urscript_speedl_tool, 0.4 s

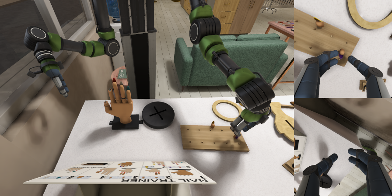R -392 412 483, 12 98 -17, -55 21 81, 25, tips 0 -22 146, 12 21 147, -12 21 147. L 378 515 332, 0 100 0, 97 0 26, 23, tips 0 21 145, 12 -20 147, -12 -20 146. Camera 584, -2 69 72, 100 3 0

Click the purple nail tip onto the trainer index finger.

speedl(in_tool([0.000, 0.000, 0.000, 0.00, 0.00, 0.00]), a=5) # right
rq_move(203) # right
set_thumb([0.000, 0.000, 0.000]) # right
set_index([0.000, 0.000, 0.000]) # right
set_middle([0.000, 0.000, 0.000]) # right
speedl(in_tool([-0.001, -0.003, 0.053, 0.00, 0.00, 0.00]), a=5) # left
rq_move(207) # left
set_thumb([0.000, 0.000, 0.000]) # left
set_index([0.000, 0.000, 0.000]) # left
set_middle([0.000, 0.000, 0.000]) # left
